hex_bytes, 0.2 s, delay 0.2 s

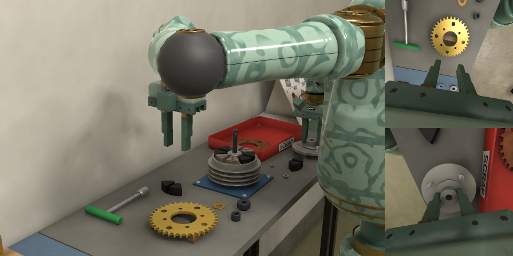R 367 518 1427, 0 100 0, -83 0 56, 33. L -30 351 953, 0 100 0, 83 1 -56, 34. Base. Camera 1402, 0 32 95, 100 0 0

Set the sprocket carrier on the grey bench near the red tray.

8077FB80D800800800962800800800800800800B16800800800
